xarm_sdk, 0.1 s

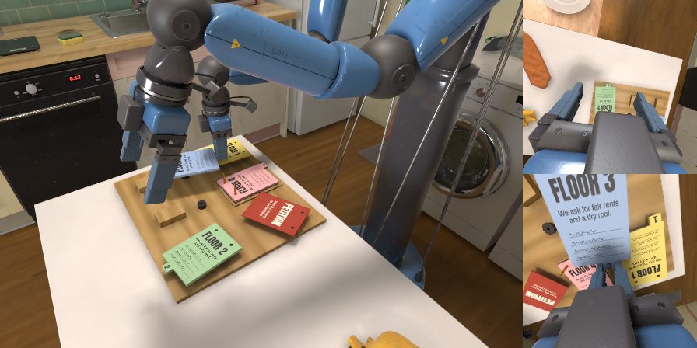R 449 -220 88, 0 0 -100, -27 -96 0, 20. L 710 47 304, 38 -10 -92, -2 -99 10, 94. Base. Camera 789 473 612, -44 -65 -62, -82 57 -1
right.set_servo_cartesian([449.3, -220.4, 87.7, 179.9, -0.2, -15.4])
right.set_gripper_position(179)
left.set_servo_cartesian([709.7, 47.0, 304.1, 173.8, -22.2, 1.2])
left.set_gripper_position(850)
base.move(0.0, 0.0, 0.0)

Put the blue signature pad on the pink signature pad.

right.set_servo_cartesian([396.4, -190.0, 86.3, 179.9, -0.2, -7.4])
right.set_gripper_position(0)
left.set_servo_cartesian([710.2, 46.8, 303.7, 173.8, -22.2, 1.2])
base.move(0.1, -0.2, 0.0)
